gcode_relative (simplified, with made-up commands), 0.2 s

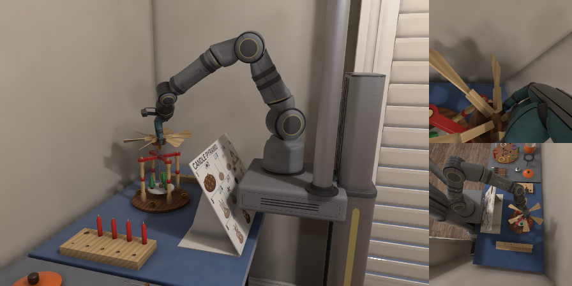R 524 -31 250, 3 -3 -100, 57 -82 4, 34, tips 13 7 104, 12 71 105, 5 37 59. Base. Camera -5 1032 537, 27 -93 -25, -96 -28 0

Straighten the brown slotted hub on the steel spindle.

G91 G1 X-1.2 Y-1.0 Z-0.2 A1.1 B-1.8 C0.8 S19.5
